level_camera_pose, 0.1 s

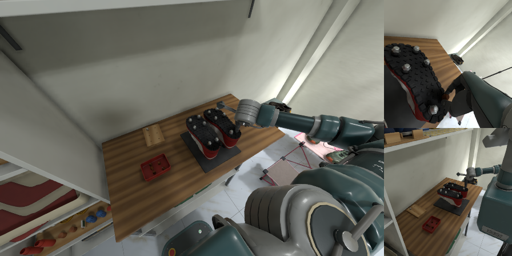R 230 487 418, 1 100 0, 55 0 84, 3, tips 16 34 124, 16 58 125, 7 45 62, -10 43 56, -22 42 51. Base. Head -30 49. Camera 679, 0 76 65, 100 0 0
R557622355501600500555500584003t500500500i500500500m500500500r500500500l500500500 B500500500 E500500

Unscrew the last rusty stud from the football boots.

R557622354500600500556500583000t501508497i501492497l501500500
